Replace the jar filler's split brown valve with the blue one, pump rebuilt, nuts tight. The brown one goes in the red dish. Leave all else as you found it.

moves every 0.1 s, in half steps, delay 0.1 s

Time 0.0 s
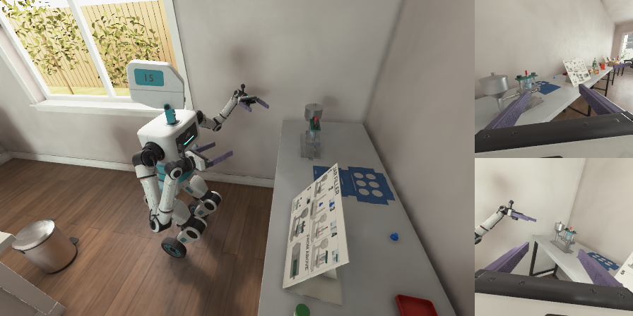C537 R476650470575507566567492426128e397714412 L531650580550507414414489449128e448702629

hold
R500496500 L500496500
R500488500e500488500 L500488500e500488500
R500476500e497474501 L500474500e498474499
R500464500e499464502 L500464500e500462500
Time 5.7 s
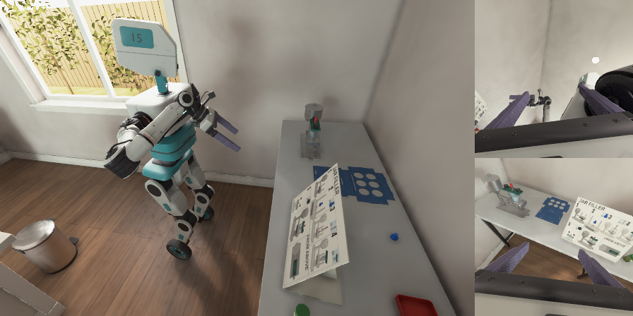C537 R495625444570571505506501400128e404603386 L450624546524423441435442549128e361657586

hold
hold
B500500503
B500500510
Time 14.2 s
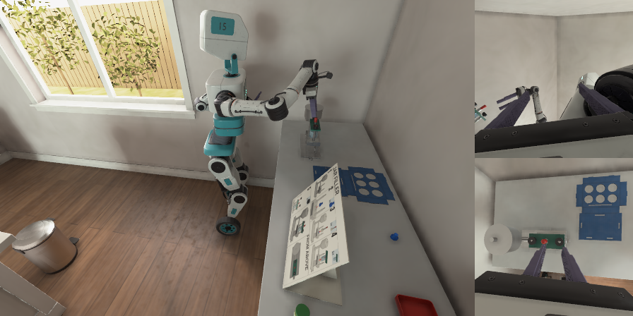C537 R602639525522597508462516409041e541600468 L521624615539423450424442529128e425657629

R511516493496528521500
R511516493496528521500
R509514494497526517500
R507512493497520512500e510486522
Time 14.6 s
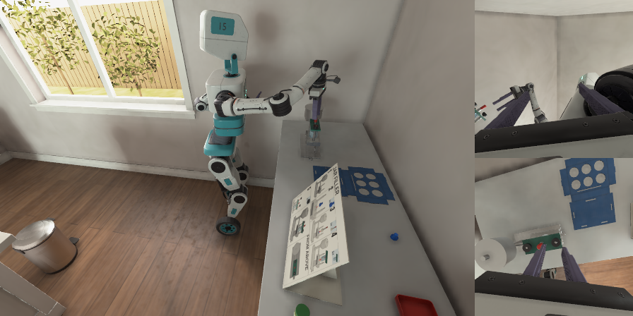C537 R604642523508600503443508418041e545599474 L522624615539423450424442529128e425657629

R506510494496514510500e505480519
R504504498497510505500e505486515
R503502499498506503500
hold
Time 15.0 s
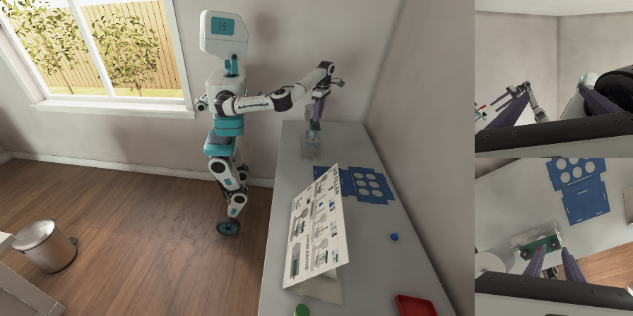C537 R605644522501600500433501425041e546597479 L522624615539423450424442529128e425658629

hold
R500502500
hold
hold
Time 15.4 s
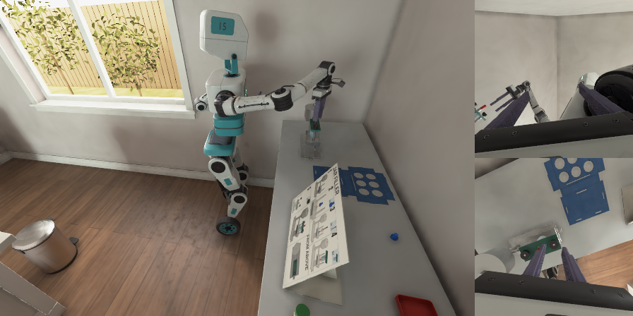C537 R606645522500600500433500426041e547597479 L521624615539423450424442529128e425657629

R500522500500502500500
R500542500
R500550500
R499544502
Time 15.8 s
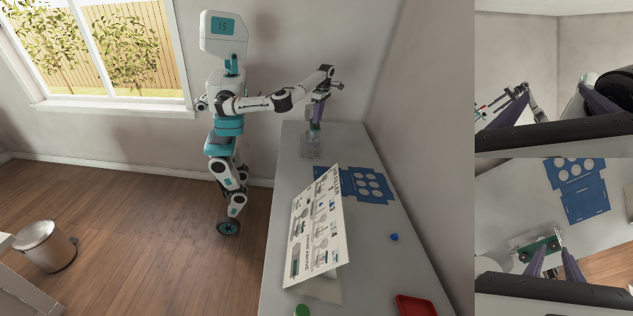C537 R606651522500600500432500427041e547600478 L522624615539423450424442529128e425657629

R500534500
R500522500
R500514500
R500510500
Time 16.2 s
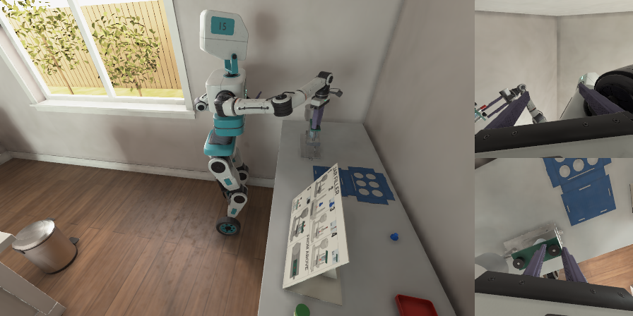C537 R606657522500600500432500427041e547603477 L521624615539423450424442529128e425657629

hold
hold
R500500500500500500460
hold
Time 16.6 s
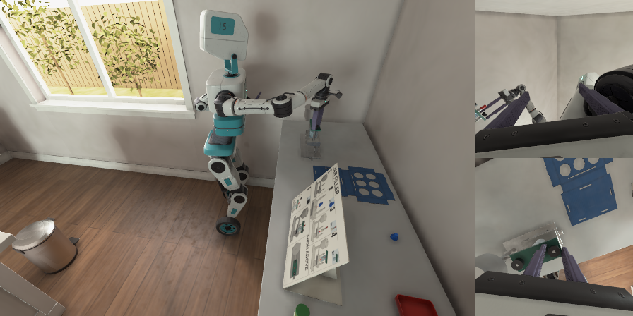C537 R606658522500600500432500427041e547603477 L521624615539423450424442529128e425657629

hold
hold
hold
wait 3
R500500500500454500500
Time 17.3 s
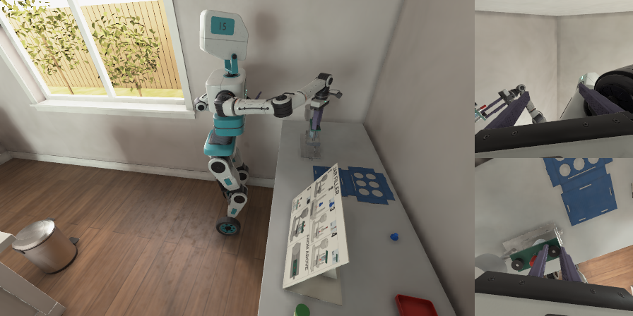C537 R606658522500600500432500427029e547603477 L521624615539423450424442529128e425657629

R500500500500408500500
R500500500500392500500
R500500500500390500500
R500500500500390500500
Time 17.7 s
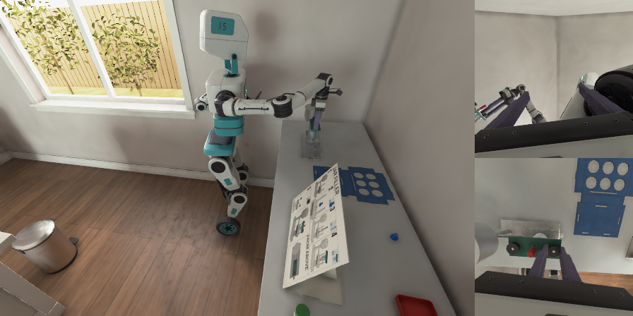C537 R606658522500600500480500402029e547604477 L521624615539423450424442529128e425657629

R500500500500390500500
R500500500500390500500
R500500500500390500500
R500500500500390500500
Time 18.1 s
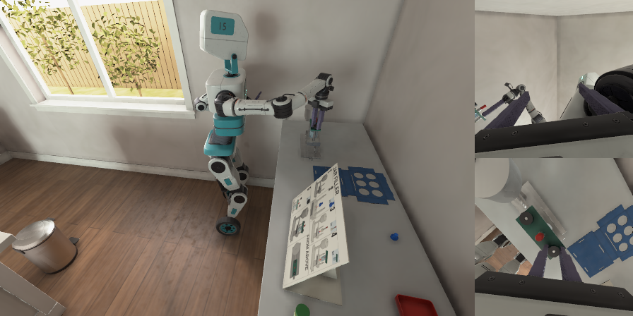C537 R606658522500600500560500420029e547604477 L521624615539423450424442529128e425657629

R500500500500392500500
R499500502500392500500
R499500502500390500500
R499500502500390500500
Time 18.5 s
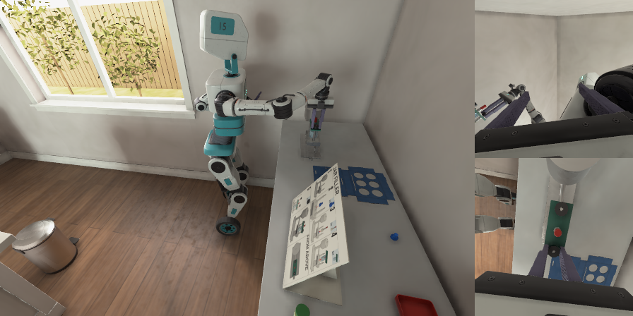C537 R606658522500600500600500500029e547605477 L522624615539423450424442529128e425657629

R499500502500390500500
R499500502500390500500
R499500502500390500500
R499500502500390500500
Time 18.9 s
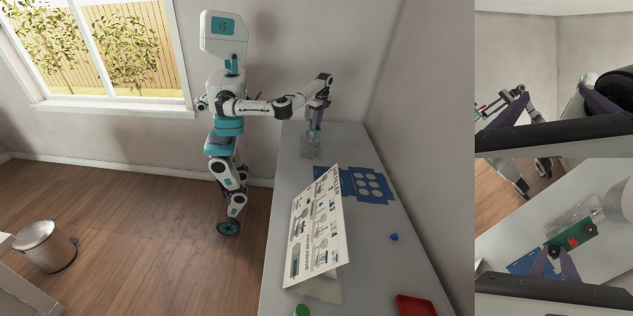C537 R606658522500600500574500567029e547606477 L522624615539423450424442529128e425657629

R499500502500390500500
R499500502500390500500
R499500502500398500510
R499500502500436500508
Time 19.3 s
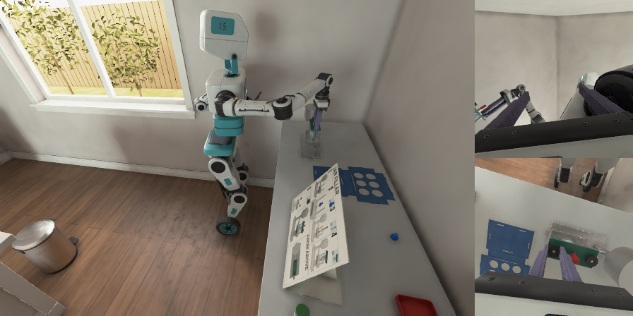C537 R606658522500600500490500600029e547606477 L522624615539423450424442529128e425657629

hold
hold
R501500498500508500500
R499500497500546500500
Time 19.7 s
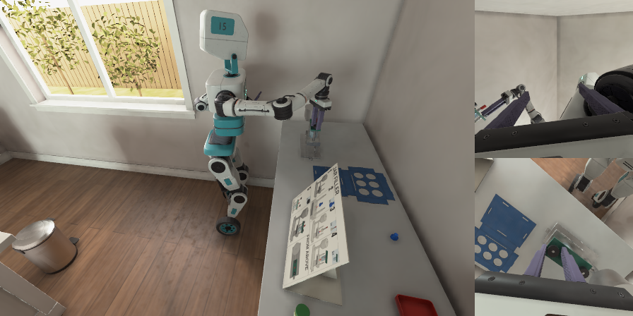C537 R606658522500600500472500596037e547606477 L521624615539423450424442529128e425657629

R498500499500588500500e500490500
R500500500500606500500
R502498501500610500500
R500500500500610500500
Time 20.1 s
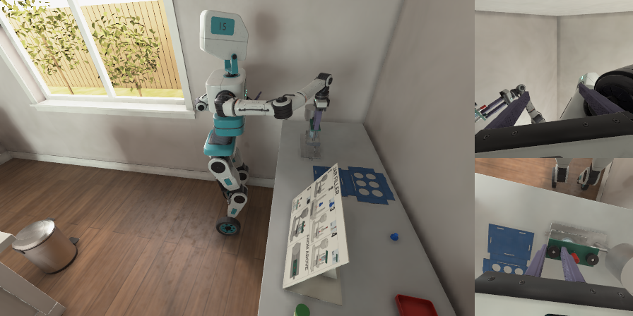C537 R605658522500600500526500597037e547605477 L521624615539423450424442529128e425658629

R500500500500608500500
R501500498500608500500
R500500500500610500500
R500500500501610498500
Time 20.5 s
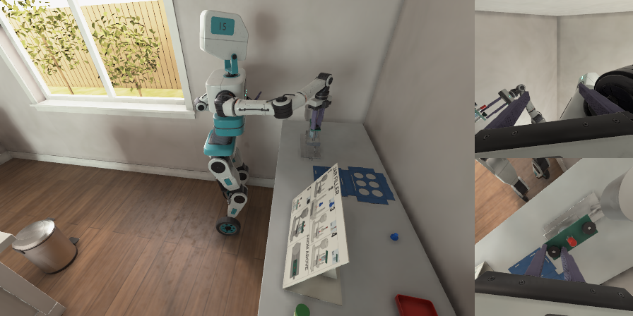C537 R606658522500600500589500546037e547605477 L521624615539423450424442529128e425657629

R500500500501608498500
R500500500500608500500
R500500500500610500500
R500500500500610500500
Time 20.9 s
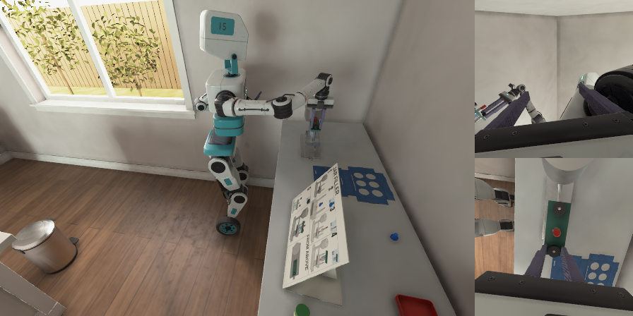C537 R606658522500600500594500465037e547605477 L521624615539423450424442529128e425657629

R500500500500608500500
R500500500500608500500
R500500500500610500500
R500500500500610500500
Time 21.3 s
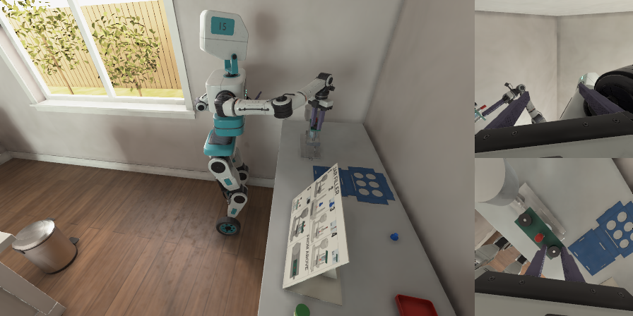C537 R606658522500600500537500407037e547604477 L521624615539423450424442529128e425657629

R500500500500608500500e497490498
R500500500500608500500
R500498500500610500500
R500500500500610500500
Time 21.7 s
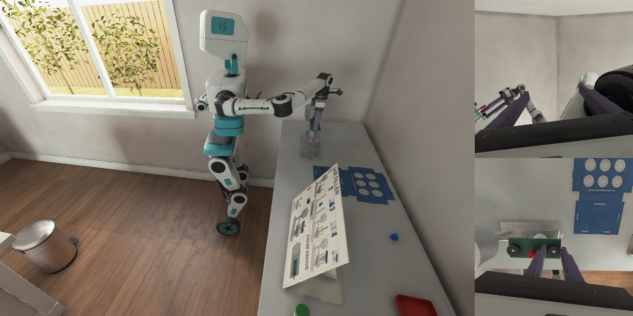C537 R606658522500600500447500415037e547603477 L521624615539423450424442529128e425657629

R500500500500608500500
R500500500500608500500
R500500500500610500500
R500500500500610500500
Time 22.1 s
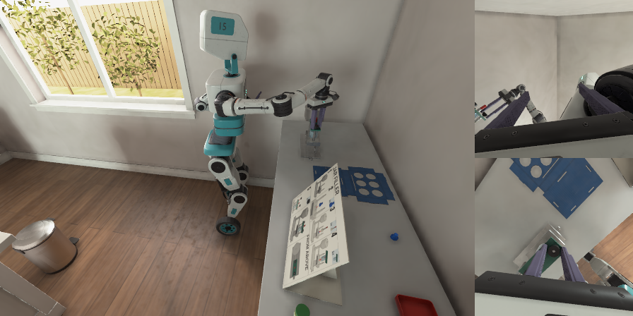C537 R606658522500600500402500482037e547602477 L521624615539423450424442529128e425657629

R500500500499600502500
R500500500499562502500
R500500500500522500500
hold
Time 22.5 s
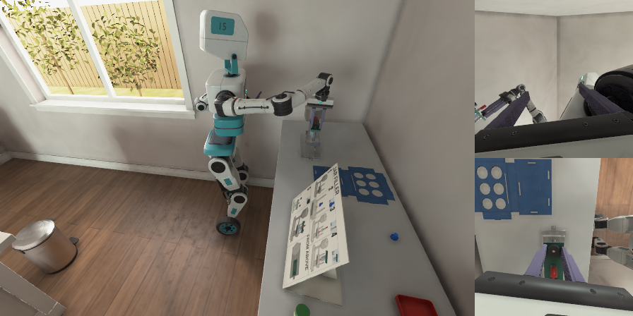C537 R606658522500600500408500540037e547602477 L522624615539423450424442529128e425657629

R500500500500500500463
hold
hold
hold
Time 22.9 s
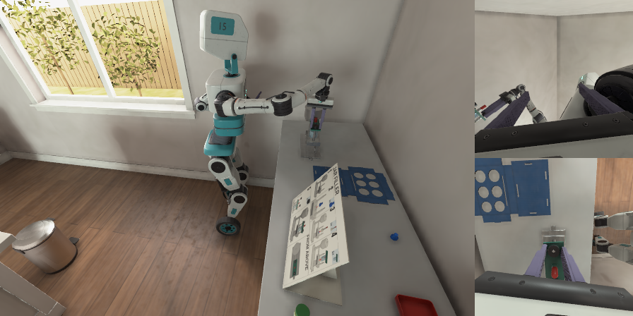C537 R606658522500600500409500541031e547602477 L521624615539423450424442529128e425657629

hold
hold
R498500499500452500500
R498500499500406500500
R498500499500392500500
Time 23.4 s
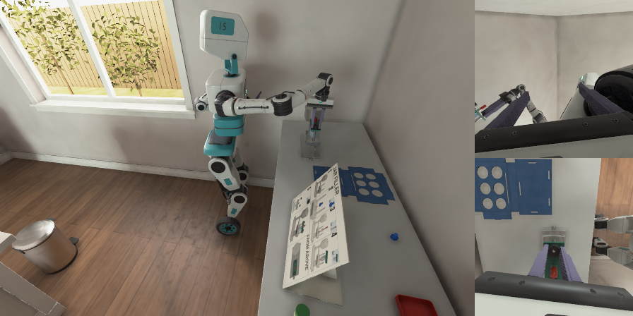C537 R606658522500600500404500527029e547602477 L522624615539423450424442529128e425657629

R500500500500392500500
R500500500500392500500
R500500500500390500500
R500500500500390500500
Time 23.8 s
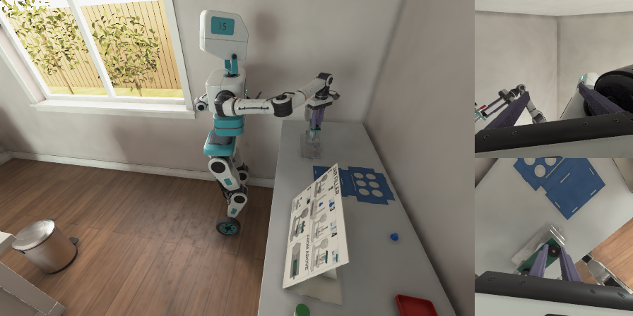C537 R606658522500600500415500448029e547603477 L521624615539423450424442529128e425657629

R500500500500392500500
R500500500500392500500
R500500500500390500500
R500500500500390500500
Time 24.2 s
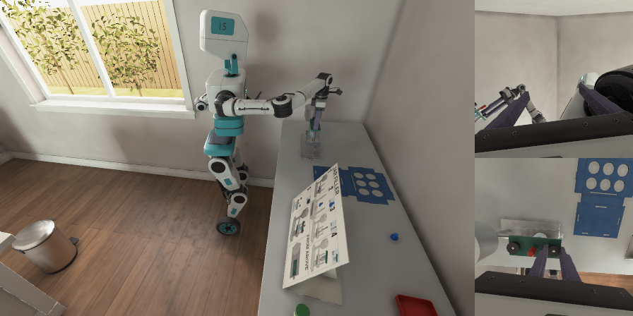C537 R606658522500600500481500402029e547604477 L521624615539423450424442529128e425657629

R500500500500390500500
R500500500500390500500
R500500500500392500500
R500500500500392500500
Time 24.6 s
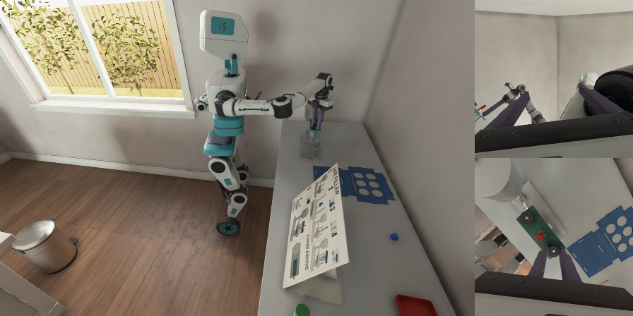C537 R606658522500600500561500420029e547605477 L521624615539423450424442529128e425657629

R499500502500390500500
R499500502500390500500
R499500502500390500500
R499500502500390500500
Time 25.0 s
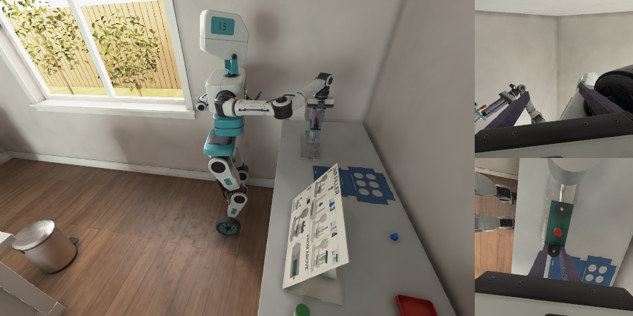C537 R606658522500600500600500501029e547605477 L522624615539423450424442529128e425657629

R499500502500392500500
R499500502500392500500
R499500502500390500500
R499500502500390500500
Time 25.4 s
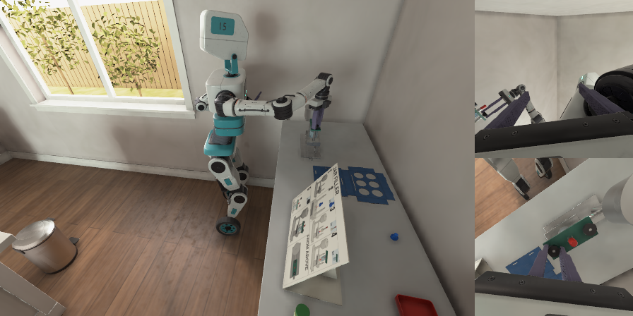C537 R606658522500600500574500567029e547606477 L522624615539423450424442529128e425657629

R499500502500390500500
R497500501500390500500
R497500501500398500510
R497500501500438500509
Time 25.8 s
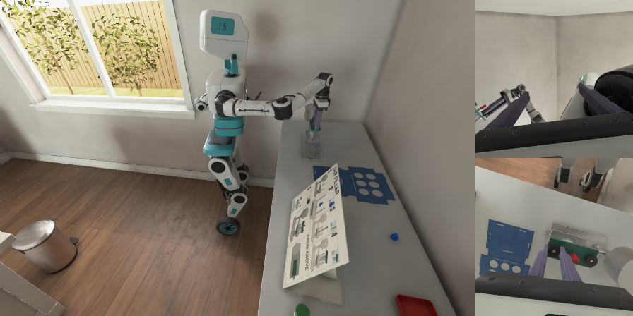C537 R606658522500600500499500600029e547606477 L522624615539423450424442529128e425657629

R497500501500478500500
hold
hold
hold
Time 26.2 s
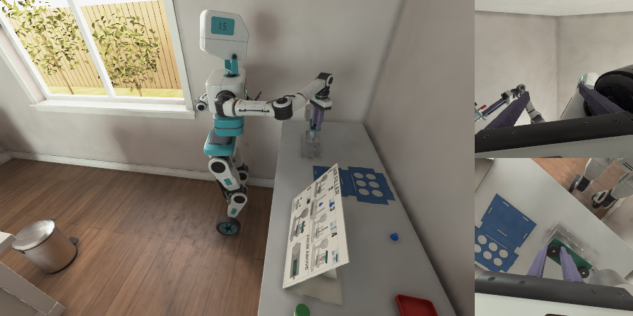C537 R605658522500600500471500596037e547606477 L521624615539423450424442529128e425657629

R501500498500510500500e498492499
R501500498500548500500
R502500501500588500500
R502500501500606500500
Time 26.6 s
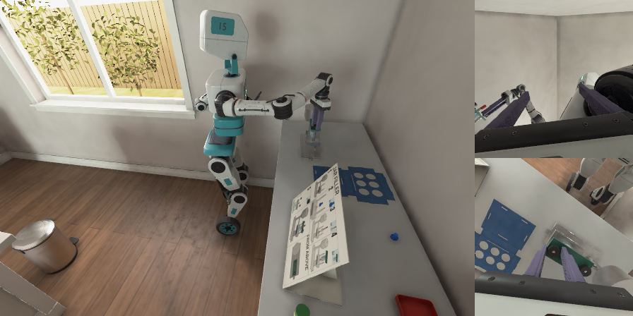C537 R605658522500600500496500600038e547605477 L521624615539423450424442529128e425658629

R500500500500608500500
R500500500500608500500
R500500500500610500500
R500500500500610500500
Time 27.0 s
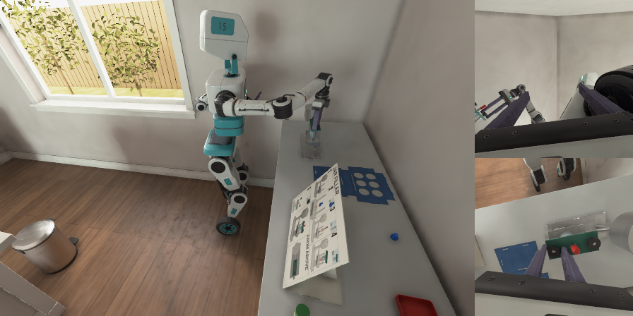C537 R606658522500600500563500578038e547605477 L521624615539423450424442529128e425658629

R500500500500608500500
R500500500500608500500
R500500500500610500500
R500500500500610500500
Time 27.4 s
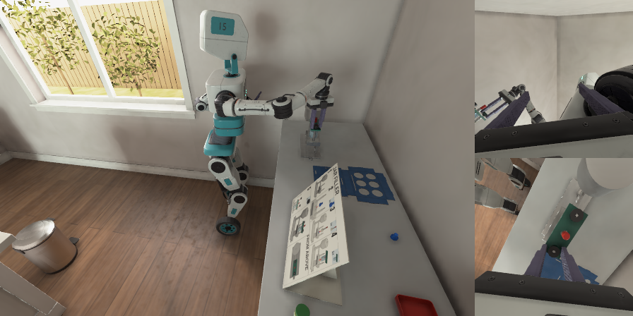C537 R606658522500600500600500495038e547605477 L521624615539423450424442529128e425658629

R500500500500608500500
R500500500500608500500
R500500500500608500500
R500500500500610500500e498490499
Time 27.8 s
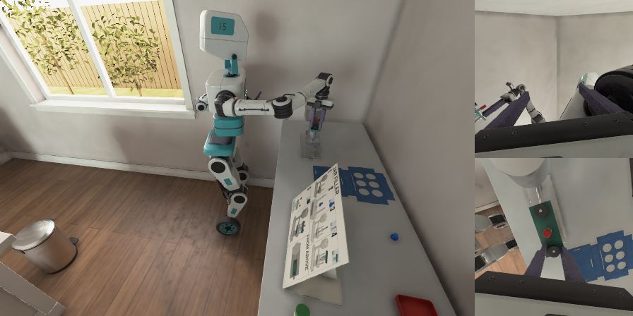C537 R606658522500600500564500423038e547605477 L521624615539423450424442529128e425658629

R500500500500610500500
R500500500498608499500
R500500500498608499500
R500498500500610500500
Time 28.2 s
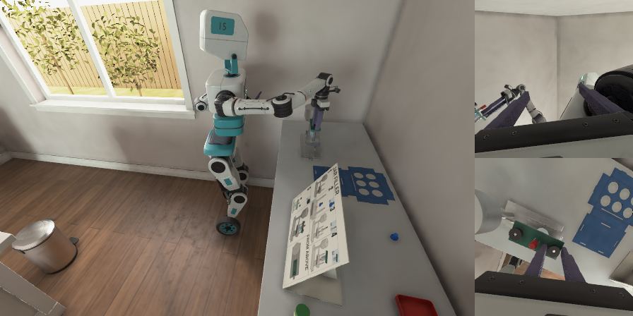C537 R606658522500600500496500400038e547603477 L521624615539423450424442529128e425657629

R500500500500610500500
R500500500500608500500
R500500500500608500500
R500500500500610500500
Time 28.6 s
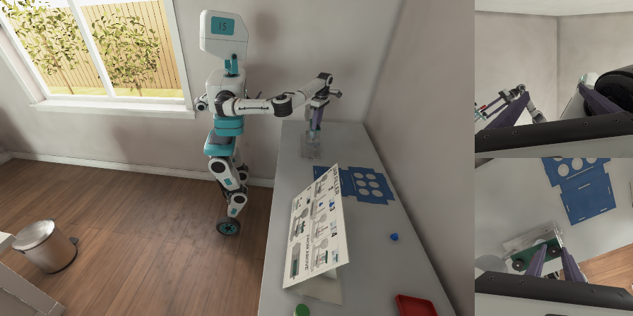C537 R606658522500600500424500435038e547603477 L522624615539423450424442529128e425657629

R500500500500610500500
R500500500500608500500
R500500500500600500500
R500500500500564500500
